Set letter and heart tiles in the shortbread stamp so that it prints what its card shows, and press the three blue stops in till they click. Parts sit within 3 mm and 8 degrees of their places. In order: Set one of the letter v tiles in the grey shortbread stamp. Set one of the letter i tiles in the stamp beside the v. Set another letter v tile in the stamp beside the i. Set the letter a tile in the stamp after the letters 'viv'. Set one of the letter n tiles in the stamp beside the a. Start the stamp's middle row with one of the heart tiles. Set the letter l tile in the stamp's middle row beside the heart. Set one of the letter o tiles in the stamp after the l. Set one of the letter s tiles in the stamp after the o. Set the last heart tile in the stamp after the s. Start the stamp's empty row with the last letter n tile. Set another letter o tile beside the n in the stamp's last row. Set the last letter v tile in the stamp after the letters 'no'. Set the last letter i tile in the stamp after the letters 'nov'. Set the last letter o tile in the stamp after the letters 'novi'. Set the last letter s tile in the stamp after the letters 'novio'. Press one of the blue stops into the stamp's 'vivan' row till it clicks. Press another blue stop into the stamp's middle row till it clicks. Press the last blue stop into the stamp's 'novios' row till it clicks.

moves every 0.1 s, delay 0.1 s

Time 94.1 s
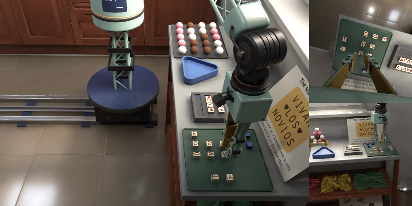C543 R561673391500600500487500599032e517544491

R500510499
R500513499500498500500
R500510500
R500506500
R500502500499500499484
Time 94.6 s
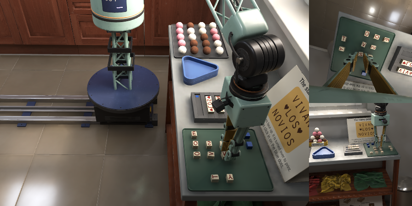C543 R561678391499600501485499599026e517548490

hold
hold
hold
R500499500
R501490500
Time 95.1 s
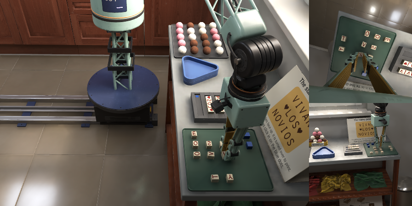C543 R561678391500600500485500599019e517546490

R500481501
R497475508500494501500
R494477516501486501500
R490481526501476500500
R486487535501468500500
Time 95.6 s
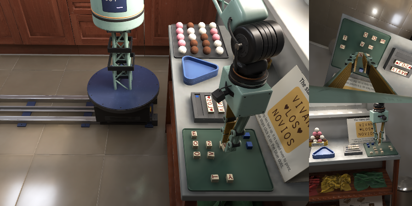C543 R560669396500600499470501595019e516528494

R483493542501462501500
R483497545502460501500
R483499545503459502500
R482500544503459502500
R483502542503461502500
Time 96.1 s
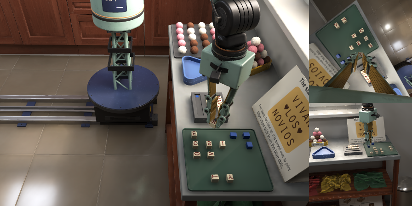C543 R551666419501600498414502551019e513503503

R484504539502464501500
R488505532502472501500
R492505521502481501500
R496505511503490501500
R498505504502496501500
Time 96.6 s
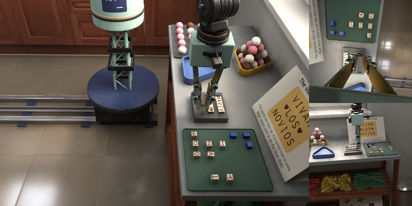C543 R545668436501600498400501500019e512495507

hold
hold
hold
hold
R500505499
R500509499
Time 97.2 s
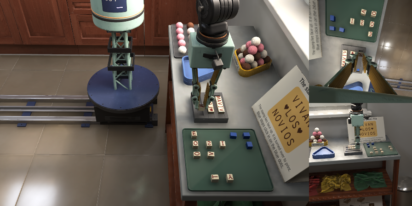C543 R544669436500600500400500499019e512496507

R500511499
R500508499
R500506498
R500505498
R500503498
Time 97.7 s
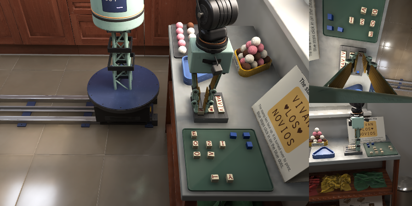C543 R544674435500600500400500499019e512500505

R500502499
R500501499
hold
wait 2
R500500500500500500510
R500500500500500500505
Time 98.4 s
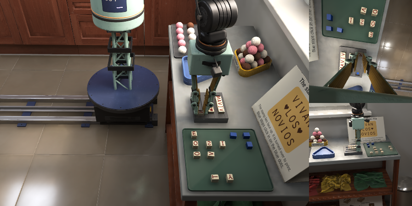C543 R544675435500600500400500499019e512500505

hold
hold
R500497500
R500491500
R499486495
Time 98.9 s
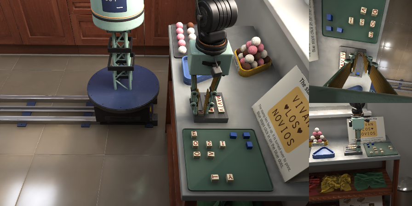C543 R544674435500600500400500499024e512499505

R498485487
R496488474501500500508
R494491462
R492496451
R491501443
